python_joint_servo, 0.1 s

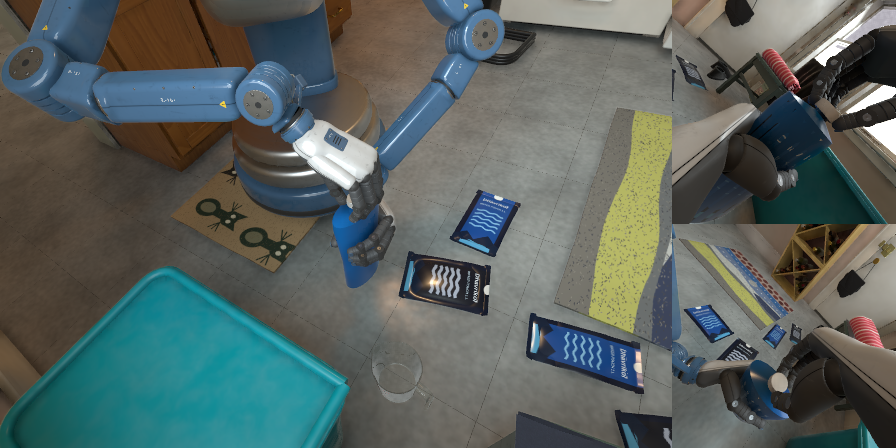R joints 67 17 -87 97 59 -54 11, 636 175 462, 2 -4 -100, 33 94 -3, 23, tips 21 43 176, 30 94 179, 5 82 177, -17 82 173, -39 85 155. L joints 19 39 -74 90 -80 -59 -145, 669 144 341, 73 -68 1, -68 -73 -3, 29, tips 21 -40 176, 29 -91 177, 6 -90 177, -18 -90 172, -39 -95 155. Torso joints 14. Camera 1134 203 1009, -62 -9 -78, 3 99 -14
right.servo_j([1.171, 0.299, -1.515, 1.688, 1.038, -0.945, 0.186])
right.gripper.move(0.023)
right.move_thumb(0.021, 0.043, 0.176)
right.move_index(0.030, 0.094, 0.179)
right.move_middle(0.005, 0.082, 0.177)
right.move_ring(-0.017, 0.082, 0.173)
right.move_little(-0.039, 0.085, 0.155)
left.servo_j([0.324, 0.683, -1.294, 1.577, -1.389, -1.033, -2.539])
left.gripper.move(0.029)
left.move_thumb(0.021, -0.040, 0.176)
left.move_index(0.029, -0.091, 0.177)
left.move_middle(0.006, -0.090, 0.177)
left.move_ring(-0.018, -0.090, 0.172)
left.move_little(-0.039, -0.095, 0.155)
torso.move(0.014)

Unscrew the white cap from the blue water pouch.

right.servo_j([1.203, 0.289, -1.523, 1.605, 1.319, -0.908, -0.214])
right.gripper.move(0.008)
right.move_thumb(0.025, 0.079, 0.163)
right.move_index(0.029, 0.067, 0.169)
right.move_middle(0.006, 0.072, 0.173)
right.move_ring(-0.017, 0.081, 0.173)
left.servo_j([0.325, 0.689, -1.292, 1.588, -1.374, -1.024, -2.555])
left.gripper.move(0.015)
left.move_thumb(0.022, -0.074, 0.164)
left.move_index(0.029, -0.073, 0.172)
left.move_middle(0.007, -0.083, 0.175)
left.move_ring(-0.017, -0.084, 0.170)
left.move_little(-0.038, -0.093, 0.155)
torso.move(0.013)
